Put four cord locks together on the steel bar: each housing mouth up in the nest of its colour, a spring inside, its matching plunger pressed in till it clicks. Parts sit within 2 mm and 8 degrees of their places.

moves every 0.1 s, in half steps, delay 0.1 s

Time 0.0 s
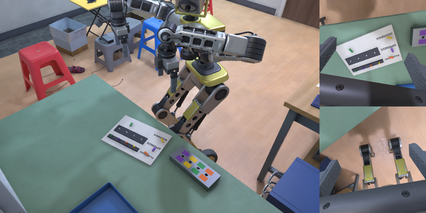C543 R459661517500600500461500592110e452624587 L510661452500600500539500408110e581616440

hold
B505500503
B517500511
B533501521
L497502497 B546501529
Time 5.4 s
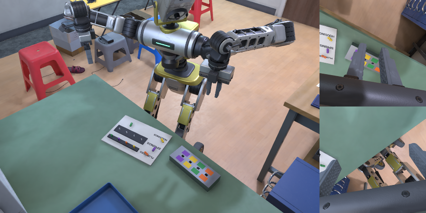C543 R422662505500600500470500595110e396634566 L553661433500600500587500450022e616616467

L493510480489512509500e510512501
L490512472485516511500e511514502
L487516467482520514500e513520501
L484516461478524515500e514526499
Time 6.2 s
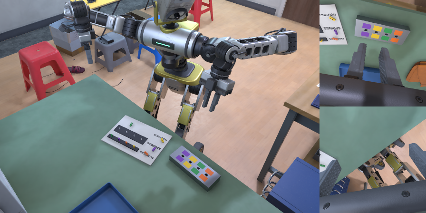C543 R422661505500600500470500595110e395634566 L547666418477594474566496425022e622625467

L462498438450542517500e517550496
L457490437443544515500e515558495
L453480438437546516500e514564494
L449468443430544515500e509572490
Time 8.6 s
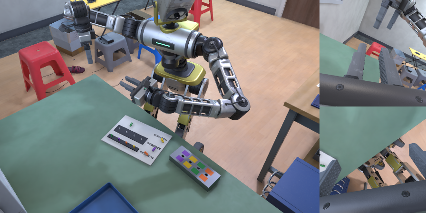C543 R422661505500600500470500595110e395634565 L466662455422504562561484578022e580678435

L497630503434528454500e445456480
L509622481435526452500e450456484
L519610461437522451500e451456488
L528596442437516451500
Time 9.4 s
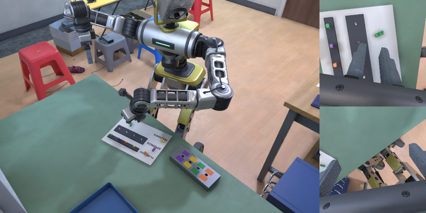C543 R422661505500600500470500595110e395634566 L474704439477592532579498562022e559659429

L540506420454498464500e472466501
L536496425459498468500e473468503
L532488435463496472500e480472504
L529486445469496475500
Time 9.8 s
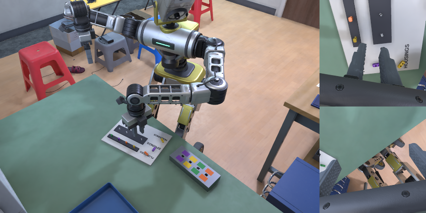C543 R422661505500600500470500595110e395634565 L482705422502600500577499563022e553652430

L523484454475496480500
L517484464481496485500
L513488477485498489500
L508492488
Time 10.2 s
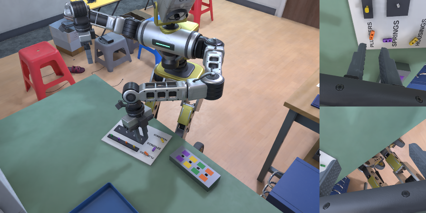C543 R422661505500600500470500595110e396635565 L487701413515597483575499566022e550648431

L503496494496500499500
hold
hold
L500510500
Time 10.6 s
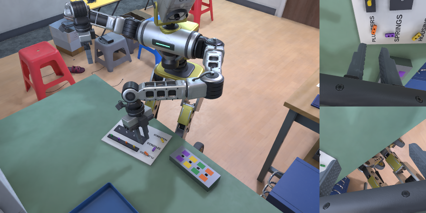C543 R422661505500600500470500595110e396635565 L487701412517597480575500566022e550647431

L500524500
L500544500
L499554501
L499548501
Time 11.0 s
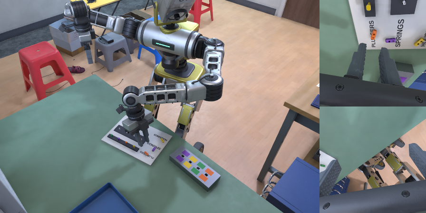C543 R422661505500600500470500595110e396635565 L487707412517597480575500566022e550649430

L501532501
L500516500
hold
L500500500501500499500
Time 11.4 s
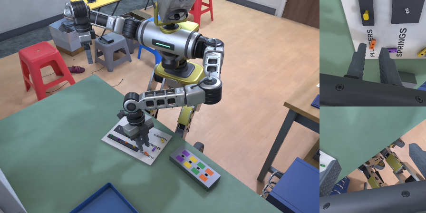C543 R422661505500600500470500595110e396635565 L487713412517597480575500566022e549653430

hold
hold
L500508500
L500518500
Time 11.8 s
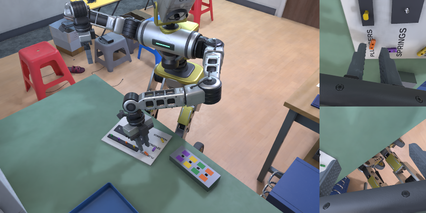C543 R422661505500600500470500595110e396635565 L487713412517597481575500566022e549653430

L500528500500502500500
L500528500
L500522500
L500516500
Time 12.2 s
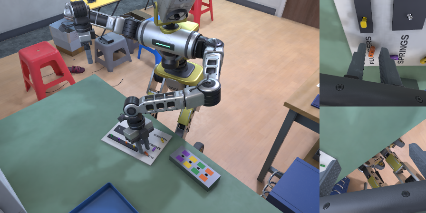C543 R422661505500600500470500595110e396635565 L487719412517597481576499565022e549655430

L500508500
hold
hold
L500500500501500501485
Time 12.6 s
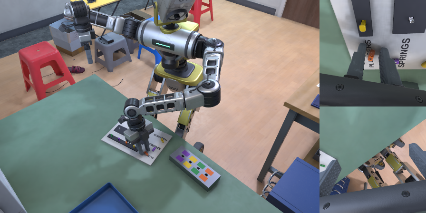C543 R422661505500600500470500595110e396635565 L487720412517597481576500565022e549656430

hold
hold
hold
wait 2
L500500500e500514500
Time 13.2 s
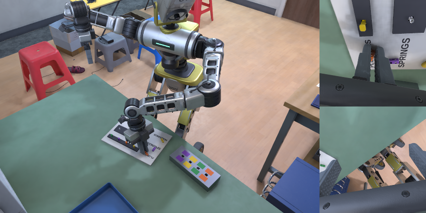C543 R422661505500600500470500595110e396635565 L487720412517597481576500565008e549656430

Le501536501
Le504552504
Le505554507
Le499558510
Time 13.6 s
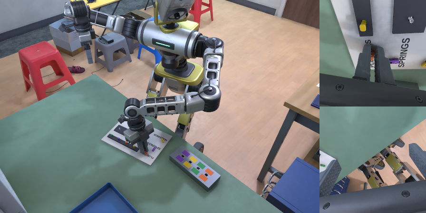C543 R423661505500600500469500595110e395634565 L487720412517597481576499565008e550662431

Le498554511
Le495552514
L500500500499502499500e492550517
Le488550519
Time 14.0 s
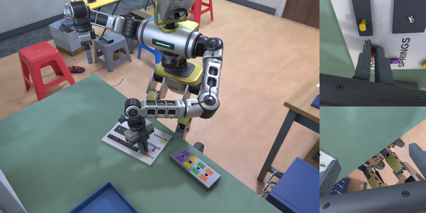C543 R422661505500600500470500595110e395634565 L487720412517597481576500565008e549674433

Le487548520
L500492500499498501500
L500480500
L506468497495494506500e514484491
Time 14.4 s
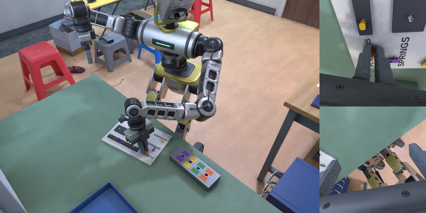C543 R422661505500600500470500595110e395634565 L488719412516597481576500565008e547683437

L511462494491486513500e529486489
L519462491485480519500e541496491
L522466488484478523500
L526472486486476525500
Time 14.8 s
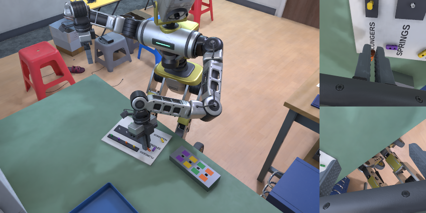C543 R422661505500600500470500595110e395634565 L490711411508596474568514572008e552680435

L529476486486476525500
L532478486486476525500
L533480484487478526500
L533484481489478527500
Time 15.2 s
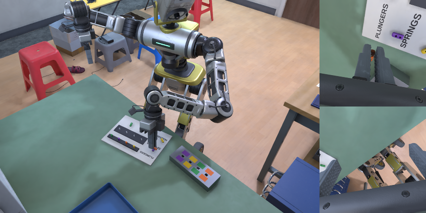C543 R422661505500600500470500595110e395634565 L497706407496593464550533580008e564682435

L533486481490478529500
L535488483490478529500
L536488481492478530500
L536490481493478531500
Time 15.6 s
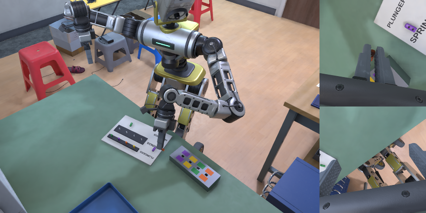C543 R422661505500600500470500595110e395634565 L504703404483588456527548584008e577685437

L536492481494480530500e561516528
L536494481494482530500
L536494481494482530500
L537494483496482531500
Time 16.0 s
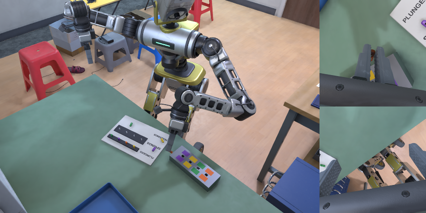C543 R422661505500600500470500595110e395634566 L512701399470580449503555584008e590687442

L537496483497482533500
L537496480499482534500
L537498480499484534500
L536498481499484534500
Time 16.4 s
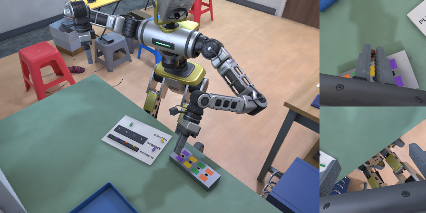C543 R422661505500600500470500595110e395634566 L520700395459571443478554582008e604687450

L537500483500486535500
L537500483500486535500
L537502480500486535500
L536502481503488535500
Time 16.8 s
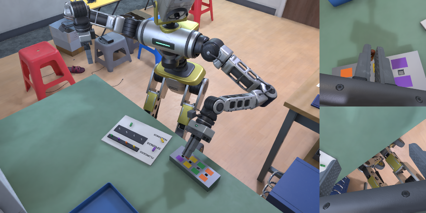C543 R422661505500600500470500595110e395634566 L528700392448559438457545578008e616683460

L536504481505490537500e529506545
L536506481505490537500
L537508480505492537500
L536508481505492537500
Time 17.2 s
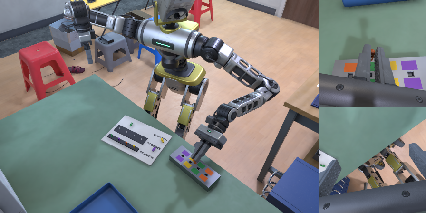C543 R422661505500600500470500595110e395634566 L535701387439545435441528576008e623684469

L536512481505492537500
L535516483506494535500
L535518483506496532500e512488514
L529520486504498522500e502506513
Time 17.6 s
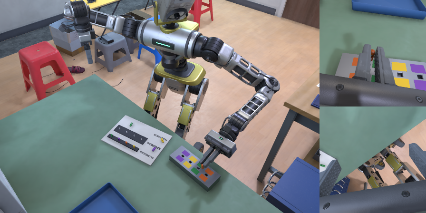C543 R422661505500600500470500595110e395634565 L543703383432531434433508573008e625685476

L521522489503498514500e491526513
L510516495502500507500e491526510
L501508499
L500502500
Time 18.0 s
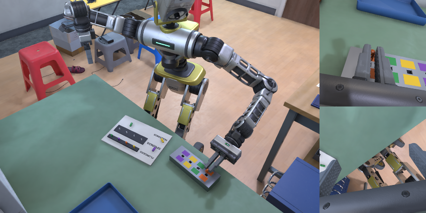C543 R422662505500600500470500595110e395634566 L547707382430526434431500573008e625689478

hold
hold
L499506501
L499512501
L500516500
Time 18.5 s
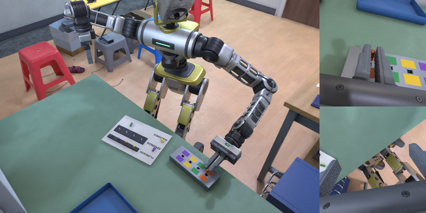C543 R422661505500600500470500595110e395634565 L547707382430526434432500573008e624689479

L500516500
L500514500
L500512500
L500512500
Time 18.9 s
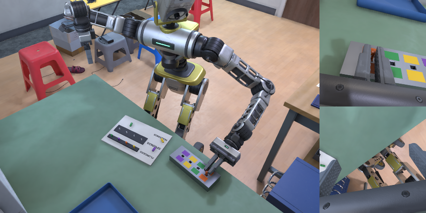C543 R422661505500600500470500595110e396634565 L547710382430526434432500573008e623692479

L500508500
hold
hold
L500500500500500500514
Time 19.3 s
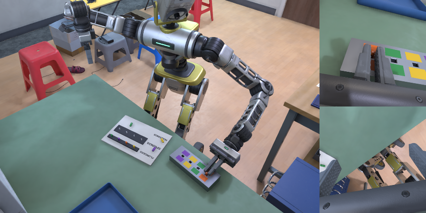C543 R422661505500600500470500595110e396634565 L547712382430526434432500573008e622694480

hold
hold
hold
L500486500
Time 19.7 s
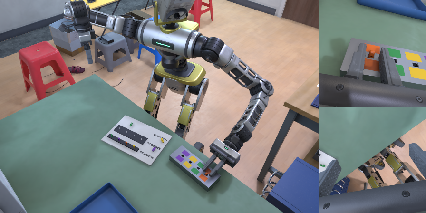C543 R422661505500600500470500595110e396634565 L547712382430526434432500573022e622694480

L499474501
L488470508504498496500
L475474518510500492500e528420469
L466474526512502492500e509462481
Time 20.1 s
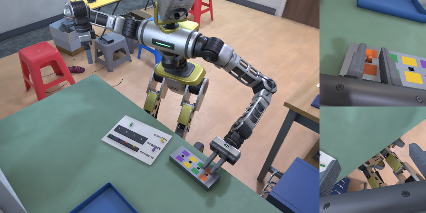C543 R423661505500600500470500595110e396634565 L546708382431527434431500572022e626686477

L458478532521498489500e490512491
L447480538526496483500
L441484541530496479500
L438488544531496477500
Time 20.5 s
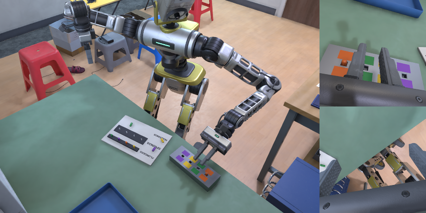C543 R422661505500600500470500595110e395634565 L537703389434543438431496572022e625683473

L440494545530494476500e453512436
L440498545530494476500e436530434
L437498545530496479500e420528430
L437498545529496477500e412518428
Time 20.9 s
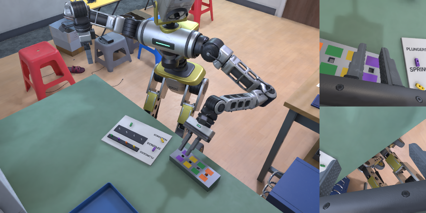C543 R422661505500600500470500595110e395634565 L524702399445566448427493568022e615686460

L438500547530494476500
L438502547530494476500
L437504545530494476500
L437508545529494475500e390494454
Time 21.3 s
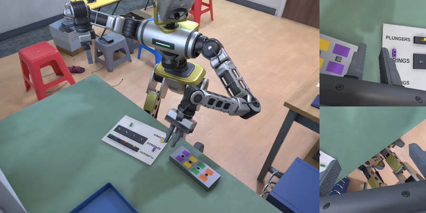C543 R422661505500600500470500595110e395634565 L510702409460584462423492563022e594690446

L438510547529494475500e400476458
L438512547529494475500e410462462
L440516545526494475500e415458469
L441520544526494475500e417460478
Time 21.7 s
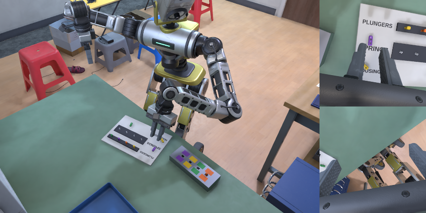C543 R422662505500600500470500595110e395634565 L497704419479596480419494558022e572686437

L447528541524492476500e426464487
L452536535522494479500e434466492
L467536524515496487500e459474495
L482530514508498494500e484484496
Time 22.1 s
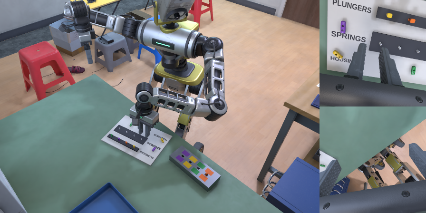C543 R422661505500600500470500595110e395634565 L485710427497600496415499553022e556677433

L493518505e499494499
Le501496499
L500502500
hold
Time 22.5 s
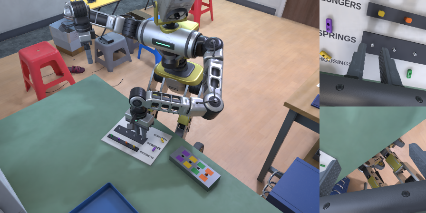C543 R422661505500600500470500595110e396634565 L483714429500600500415500553022e553675433

hold
L500510500
L500520500e506500500
L500524500e504496498
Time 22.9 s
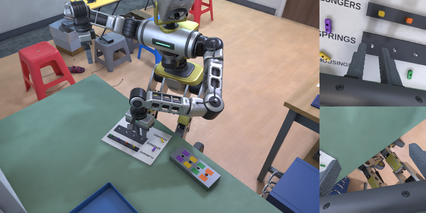C543 R422661505500600500470500595110e395634565 L483716429500600500415500553022e554675433

L501520499e504496498
L500512500e504496498
L500504500e501498499
hold
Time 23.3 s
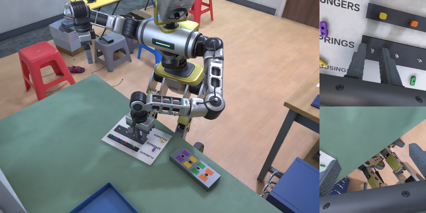C543 R422661505500600500470500595110e395634566 L483719429500600500415500553022e555675433

L500500500500500500484
hold
hold
hold
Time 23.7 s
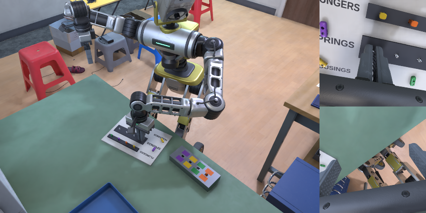C543 R422661505500600500470500595110e396634565 L483719429500600500415500553004e555675432

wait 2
L500488500
L504474498
L515454489499500501500
L530444479497504503500e532462489
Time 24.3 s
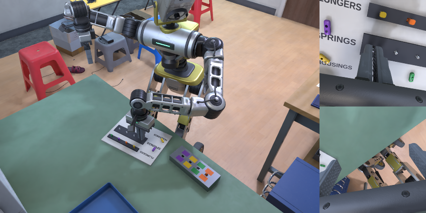C543 R422661505500600500470500595110e396634565 L484716429500600500415500553004e555674432

L551446462495506506500e560454487
L570458450492508509500
L579470442490510508500
L581478441490510508500
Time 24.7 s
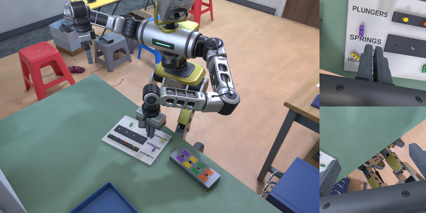C543 R422662505500600500470500595110e395634565 L496705420494600495418498557004e566666430

L582484439490510508500
L585490439489510509500
L585494439489510509500
L582496439490510508500
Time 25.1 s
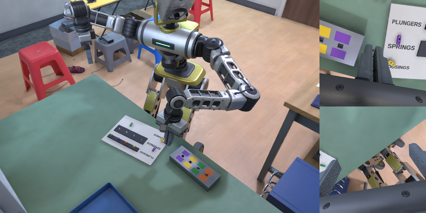C543 R422661505500600500470500595110e395634565 L513702407487598488422498563004e585664433

L582500439490510508500
L583504438489508506500
L585510439488508508500
L581514441489510509500
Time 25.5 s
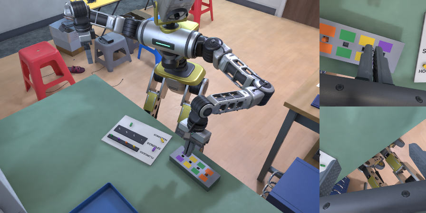C543 R422661505500600500470500595110e395634565 L531702394481597482427499568004e601663439

L574520446490510508500
L563526455492506503500
L540528471493504502500
L521524486
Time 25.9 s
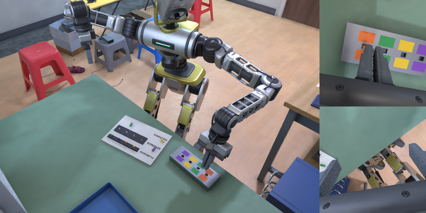C543 R422661505500600500470500595110e395634565 L546707383476594477431500572004e610662446

L507514495
hold
hold
L500500500
hold
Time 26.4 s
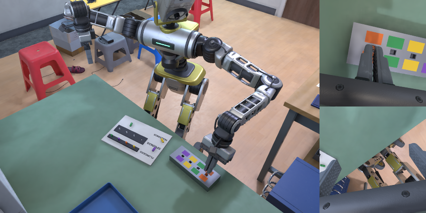C543 R422661505500600500470500595110e396634565 L547710382475594476432500573004e611663447

L500504500
L497508500
L499508501
L500506500
L501502501
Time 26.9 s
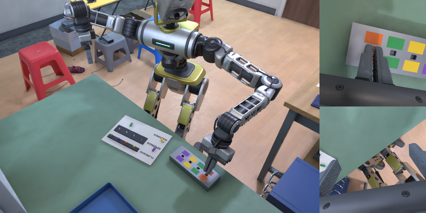C543 R422661505500600500470500595110e396634565 L547711382475594476432500573004e611663447

L501502501503500500500
L501504501511500491500
L500504500517500481500
L497504497522500476500
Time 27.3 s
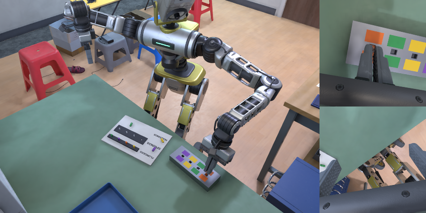C543 R423661505500600500470500595110e395634565 L547711382477595479432500573004e610663446

L497504497523500475500
L499504499522500476500
L499506499519500479500
L500506500512500487500
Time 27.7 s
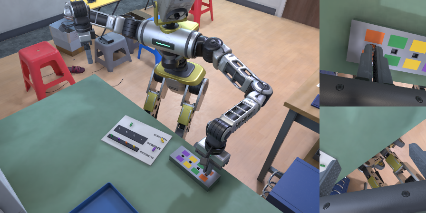C543 R422661505500600500470500595110e395634565 L547711382494600494432500573004e598664438

L500504500
hold
hold
L499492501
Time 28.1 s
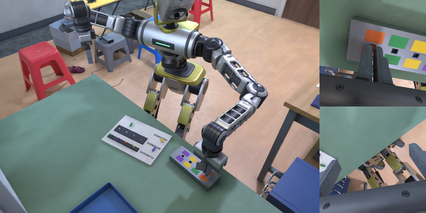C543 R422661505500600500470500595110e396634565 L547712382500600500432500573004e594664436

L493482505501500499500
L471476514504500496500
L449482524508500494500
L439500528510500492500
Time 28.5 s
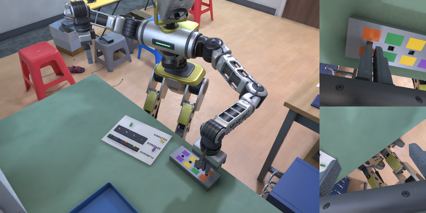C543 R423661505500600500470500595110e395634565 L544709383502600501431500573004e592663435

L445518528507498493500
L464526519505500494500
L483524509
L494514503501500499500
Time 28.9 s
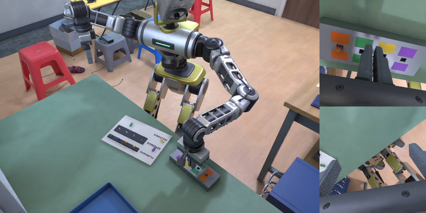C543 R422661505500600500470500595110e395634565 L533711389507600507431500573004e583665432

hold
hold
L501500499
hold
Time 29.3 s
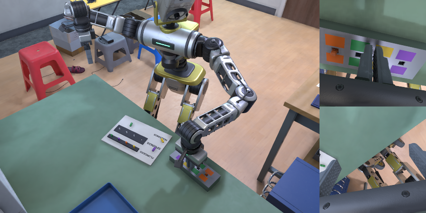C543 R422661505500600500470500595110e395634565 L533713389508599507431500573004e583665432

L500506500
L500510500
L500510500
L500506500500500500512
